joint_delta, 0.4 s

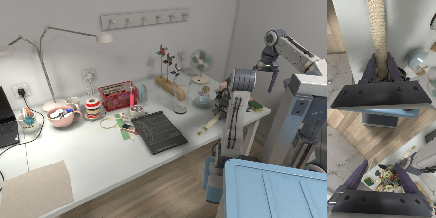R joints -39 15 56 0 109 39, 577 57 320, 0 0 -100, 0 100 0, 80. L joints 0 8 127 -17 20 -18, 697 212 44, 42 10 -90, 46 83 31, 29. Torso joints 476. Camera -403 326 786, 82 17 -55, 22 -98 1

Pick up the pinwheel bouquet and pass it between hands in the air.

L498502497492506507516
